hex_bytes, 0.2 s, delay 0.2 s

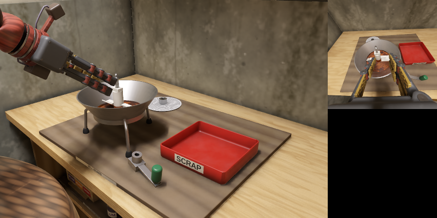R -155 209 639, 53 60 60, 74 2 -67, 44. Camera 405, -1 40 91, 100 2 0

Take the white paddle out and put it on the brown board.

7FF7E08477F381480BAAA
